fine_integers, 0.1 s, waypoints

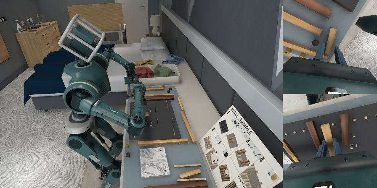R 346 -39 83, 0 0 -100, -2 100 0, 21. L 290 304 74, 0 0 -100, -98 -19 0, 32. Base. Camera 352 -1030 858, 1 85 -53, 100 -4 -5
34555,-3890,8313,-335,31388,-2,2105,29043,30364,7425,24184,-20040,76,3205,0,0,0

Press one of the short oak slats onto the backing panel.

33295,-2010,6274,45,31398,80,5,29078,30321,7488,24186,-20044,82,3205,-13,2,0
